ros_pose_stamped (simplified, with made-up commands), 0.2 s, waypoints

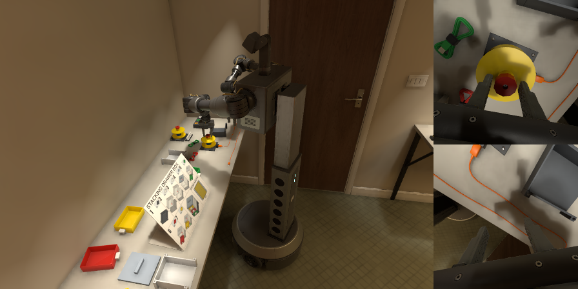R 405 -196 143, 0 0 -100, 93 -36 0, 60. L 508 -15 101, 0 0 -100, -88 -48 -1, 45. Base. Camera -529 1244 1068, 51 -67 -54, -82 -56 -8
right_pose: {position: {x: 0.4048, y: -0.1962, z: 0.1432}, orientation: {x: -0.826, y: -0.564, z: 0.000, w: 0.001}}
right_gripper: {position: 0.0599}
left_pose: {position: {x: 0.5078, y: -0.0146, z: 0.1011}, orientation: {x: -0.860, y: 0.511, z: -0.001, w: 0.002}}
left_gripper: {position: 0.0447}
base: {forward: 0.0000, left: 0.0000, turn_left: 0.000}

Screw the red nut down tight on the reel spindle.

left_pose: {position: {x: 0.5076, y: -0.0147, z: 0.1011}, orientation: {x: -0.859, y: 0.512, z: -0.001, w: 0.002}}
left_gripper: {position: 0.0047}
base: {forward: 0.0001, left: 0.0000, turn_left: 0.000}
